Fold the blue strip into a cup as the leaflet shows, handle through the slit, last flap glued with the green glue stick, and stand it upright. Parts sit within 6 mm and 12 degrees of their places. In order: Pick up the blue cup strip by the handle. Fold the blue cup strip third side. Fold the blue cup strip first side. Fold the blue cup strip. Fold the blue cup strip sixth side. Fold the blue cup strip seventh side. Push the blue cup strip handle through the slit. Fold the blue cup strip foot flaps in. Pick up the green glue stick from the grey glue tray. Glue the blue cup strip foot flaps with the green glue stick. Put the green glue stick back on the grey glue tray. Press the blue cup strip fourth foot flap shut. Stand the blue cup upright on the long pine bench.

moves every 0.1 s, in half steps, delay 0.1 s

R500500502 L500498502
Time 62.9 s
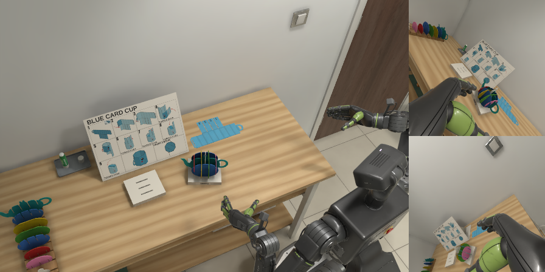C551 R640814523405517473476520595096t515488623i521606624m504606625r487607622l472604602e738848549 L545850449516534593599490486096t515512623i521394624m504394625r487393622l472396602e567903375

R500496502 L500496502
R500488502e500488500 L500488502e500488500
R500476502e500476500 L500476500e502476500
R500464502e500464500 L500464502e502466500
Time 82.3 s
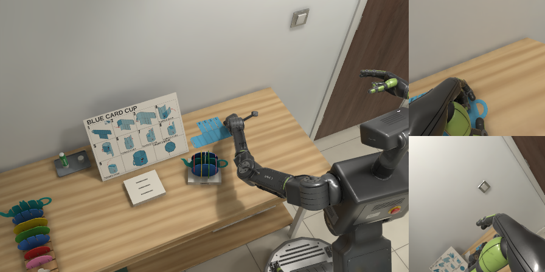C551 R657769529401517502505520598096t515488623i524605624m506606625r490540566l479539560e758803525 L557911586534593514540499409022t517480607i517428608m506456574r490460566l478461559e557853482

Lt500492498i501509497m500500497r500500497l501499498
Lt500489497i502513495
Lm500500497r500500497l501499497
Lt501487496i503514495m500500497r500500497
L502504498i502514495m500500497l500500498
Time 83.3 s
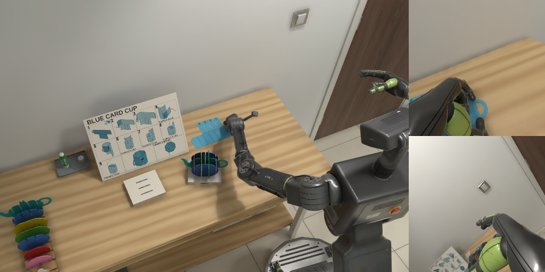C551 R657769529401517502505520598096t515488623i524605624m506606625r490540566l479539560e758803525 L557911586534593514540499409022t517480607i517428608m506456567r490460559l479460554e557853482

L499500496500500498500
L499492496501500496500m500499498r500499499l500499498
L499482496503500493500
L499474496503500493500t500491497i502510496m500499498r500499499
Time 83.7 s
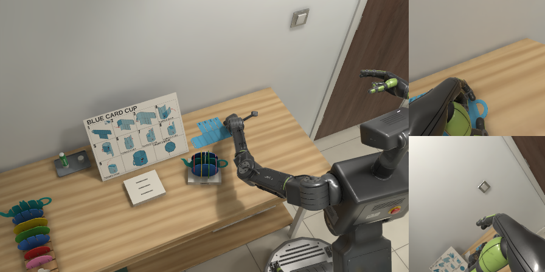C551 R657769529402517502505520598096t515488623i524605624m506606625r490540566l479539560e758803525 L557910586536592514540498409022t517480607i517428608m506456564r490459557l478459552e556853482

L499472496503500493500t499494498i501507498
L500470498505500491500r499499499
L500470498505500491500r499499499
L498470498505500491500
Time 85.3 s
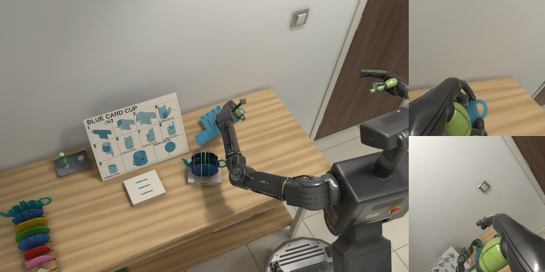C551 R657769529402517502505520598096t515488623i524605624m506606625r490540566l479539560e758803525 L556879586564572527541498409023t516479607i517428608m506455562r490457556l478458551e548850475

L495456495508500483500
L495456497508500483500
L495454495509500480500
L495454495509500480500
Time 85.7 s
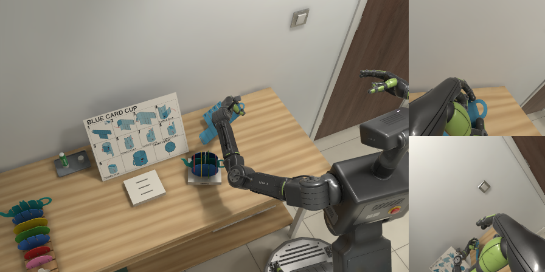C551 R657769529402517502505520598096t515488623i524605624m506606625r490540566l479539560e758803525 L555869585573561531541498409023t516479607i517428608m506455562r490457556l478458551e547849475

L495456495509502480500
L495456495509502478500e496494499
L493458495511500476500
L491458493513498476500
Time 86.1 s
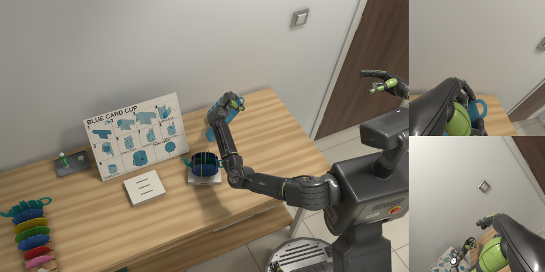C551 R657769529402517502505520598096t515488623i524605624m506606625r490540566l479539560e758803525 L554859585581547534540498408023t516479607i517428608m506455562r490457556l478458551e546849474

R481510509504496501500t500511501i500485501m500488500 L493460493512500472500
R446530532511488504500 L491462493514500470500
R420550548515484508500t500514501i500488500m500488500 L497466492514498472500
R417564553516486512500t500512500i500489500m500488500 L507468491511492476500
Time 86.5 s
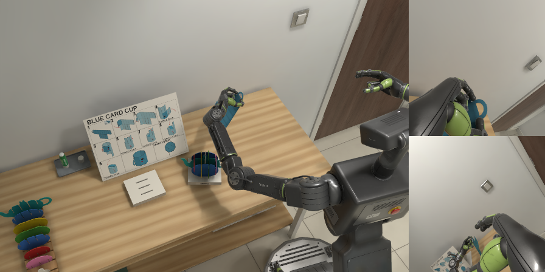C551 R651772532401516498501516599084t515496624i524593626m506597625r490540566l479539560e755807527 L552850584588526538540499408023t516479607i517428608m506455562r490457556l478458551e547850474

R424572545516492516500t500512500i500488500m500488500 L522464485508484485500
R435580540515500520500t500512500i500488500m500488500 L539460478507476493500
R451588535513510520500t500511500i500488500m500488500 L551458476506472497500
R466596533511518519500t500510500i500489500m500488500 L555458476504472497500
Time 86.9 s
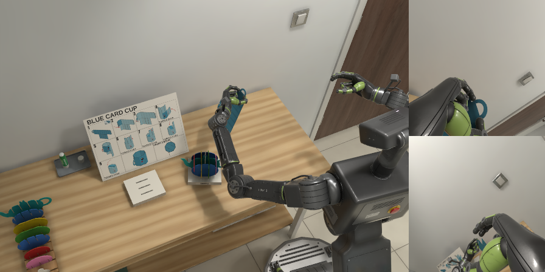C551 R634787543400506493494504600055t515511624i524579626m506583625r490540566l479539560e746826532 L556842582586513550550499414023t516479607i517428608m506455562r490457556l478458551e547857466

R480598531506526515500t500509500i500494500m500489500e465616465 L555458478503474495500
R496598527501530510500t500508500i500496500m500495500e472602458 L556458482505476495500e529536492
R509594521500534502500t500503500m500496500e479590451 L554460482506474497500e565558513
R520598515497536496500t500503500e482578446 L554462482504472497500t500494498i501508497m500500501
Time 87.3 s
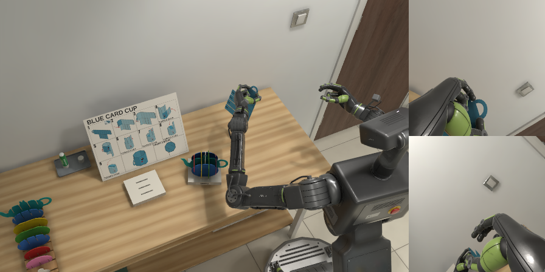C551 R629808551401496510510499599032t515522625i524569626m506570626r490540566l479539560e739850525 L567833578574509566566501425023t516479607i517428608m506455562r490457556l478458551e547861458

R520590511497536492500t500506499i499496499m500495499r500500499l500500499e483564452 L554458480504470497500t501492497i502509496
R496556511497522494500t500501500i500499500m500499500 L556458480504470497500t501491497i502510496
R469516513t500501500i500501500m500501500l500499500 L554458480502470498500t501489497i502512496
R458500516500502500500t500499500 L554458482502468498500t500488496i502513495e581518541
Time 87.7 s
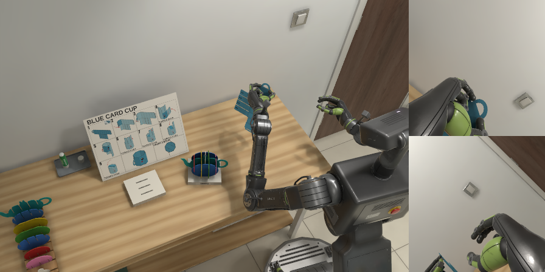C551 R631826555405500532532500595024t515527624i523566625m506566625r490540566l479539559e735863515 L578824574559506581581501441023t517480607i517428608m506455563r490457556l478458551e566873464

R456498515i500501500r500500501 L556458482504470497500t500487495i502514494e556502538
R457496512 L558458481504470497500e542492540
R457496512 L558456479504470497500e535484547
R457496512 L558456479504470497500e530476552
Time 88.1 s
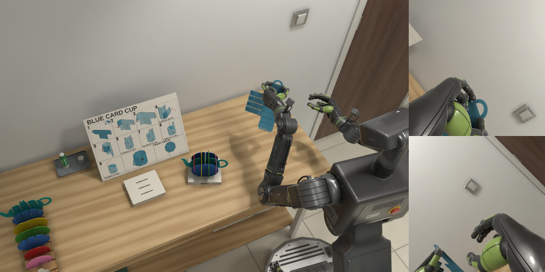C551 R622827559406500533533500594027t515526624i524568625m506568625r490540566l479539560e724865518 L589815570539503592592500461023t517480607i517429608m506455563r490457556l478458551e580875472

R461498512 L550460483504472497500e524470551
R479498505 L531474489e513478532
L510490497500496500500
R499498496 Lt500491497i502510496
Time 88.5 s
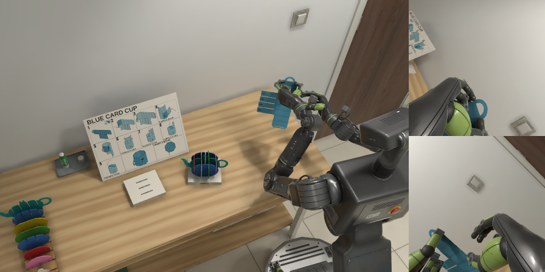C551 R614827562406500533533500594027t515526624i524568625m506568625r490540566l479538560e716865520 L598808567521500598598499479023t517480607i517429608m506455563r490457556l478458551e585870481

L499498496t500494498i501507497m500500499
hold
hold
R502496498
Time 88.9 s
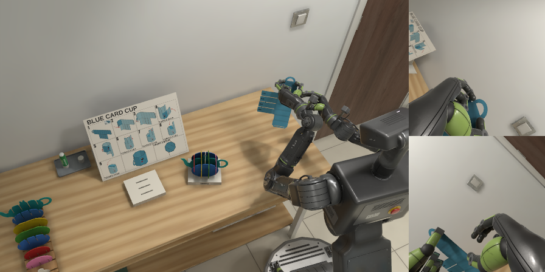C551 R614827561406500533533500594027t515526624i524568625m506568625r490540566l479538560e716865520 L598808567521500598598499479023t517480607i517429608m506455562r490457556l478458551e585870482

hold
L500498498
hold
hold
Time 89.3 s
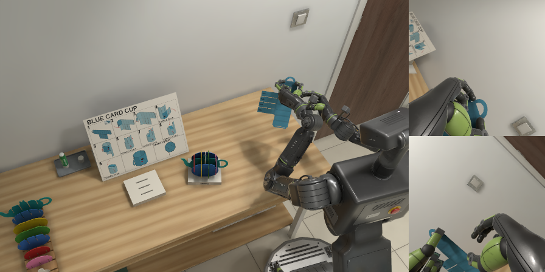C551 R614826561406500533533500594027t515526624i524568625m506568625r490540566l479538560e716865520 L598808567521500598598499479023t517480607i517429608m506455562r490457556l478458551e585870482

R486500490490498503500i500499500
R472502486480496505500t501510498i499495499m500495498r500500499l500501499
R465502493484498502500t500503500i500497500m500497500r500501500l500501500e460498506
R464500501t501512497i499494498m500494498r500500498l500501499e467494509
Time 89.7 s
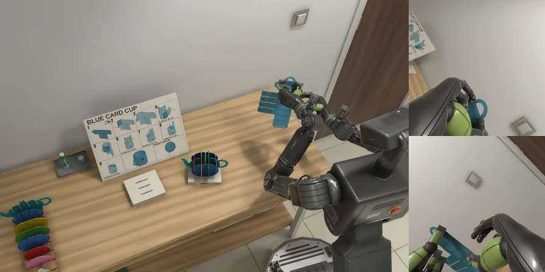C551 R612827560405500532532508595024t515528624i524566625m506567625r490540566l479539560e713865520 L598808567521500598598499479023t517480607i517429608m506455562r490457556l478458551e585870482

R467498507t499497501i500501500m500501501r500500501l501500500e469494507
R471498508t501509498i500495499m500496499r500500499l501500499e472496504
R482498505t499494502i501503501m500502501r500500501l500500501e484496502
Ri501502501e496498501
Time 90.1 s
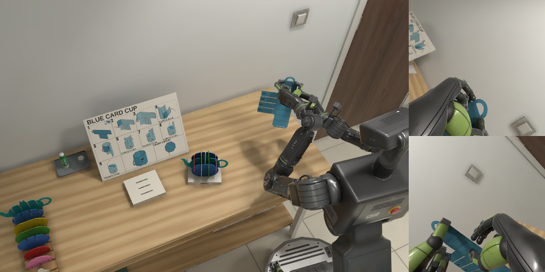C551 R604827562405501532531510594015t515534623i523563624m506564625r490540566l479539559e706864522 L598808567521500598598499479023t517480607i517429608m506455562r490457556l478458551e585870482

hold
Rt500504500i500496500m500496500
Rt500505500m500496500
Rt500505500i500495500m500496500
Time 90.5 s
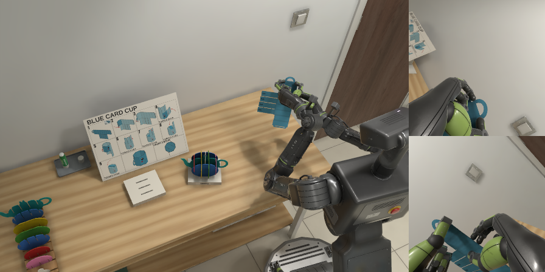C551 R603827562405501532531510594019t515531624i524564625m506564625r490540566l478539560e705864522 L598808567521500598598499479023t517480607i517429608m506455562r490457556l478458551e585870481

Rt500504500i500496500m500496500
Rt500504500i500496500m500496500 L502498498500498502500
Rt500504500i500495500m500496500
Rt500504500i500495500m500496500 L502498498500500500500
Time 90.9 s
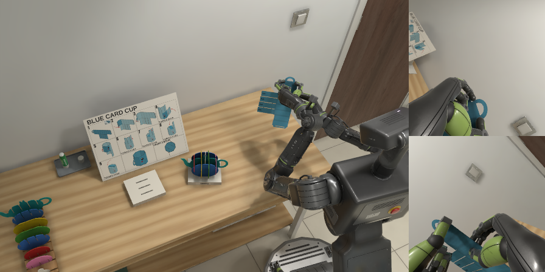C551 R603827562405501532531510594006t515537624i524558625m506558625r490540566l478539560e705864522 L598808567521500598598500479023t517480607i517429608m506455562r490457556l478458551e585870481

Rt500504500i500495500m500496500
Rt500504500i500495500m500496500
Rt500502499i499499499m501500500
Rt502516494i497493497m500495497r500500498l501500498
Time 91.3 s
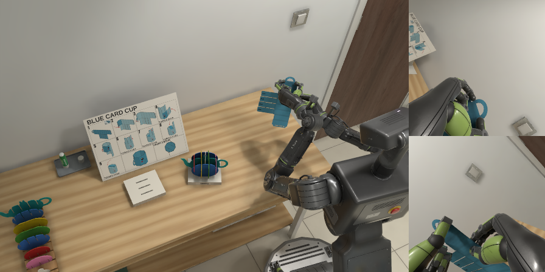C551 R603827562405501532532510594000t515540625i525553626m506554625r490540566l478539560e705864522 L598808567521500598598500479023t517480607i517428608m506455562r490457556l478458551e585870481

Rt504530485i496487493m499488492r500500497
Rt505537479i495481491m498483490l501500497
Rt505535480r500500497 Lt498494498
Rr500500497l500500498
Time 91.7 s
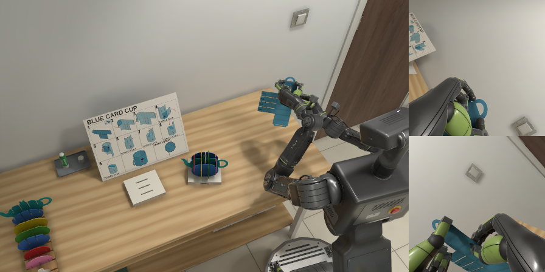C551 R603827562405501532531510594000t515543624i524553625m507553624r490540564l479540558e705864522 L598808567521500598598500479023t517480607i517429608m506455562r490457556l478458551e585870481

Rm498483490r500500497l500500498
Rr500500497l500500498 Lm500500501
Lt499494498i501506498
Rr500501497l501501498 Lt500498499i501502499m501500500
